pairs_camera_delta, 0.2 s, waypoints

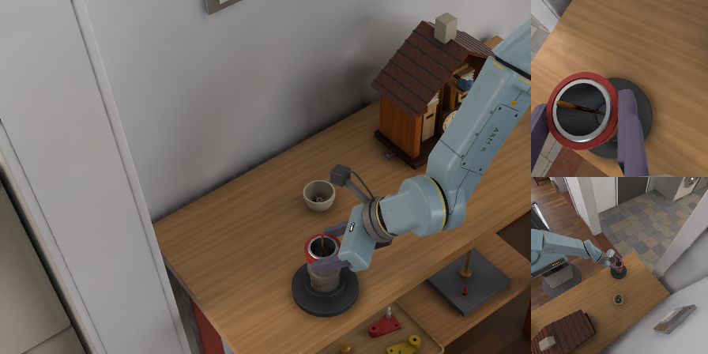R 104 93 1239, -70 29 66, 31 -70 64, 57. Camera 1080, -9 -68 -72

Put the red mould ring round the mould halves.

position x=+2 y=+17 z=+18 rotation rx=+0.4 ry=+1.0 rz=+0.4 grip=-10
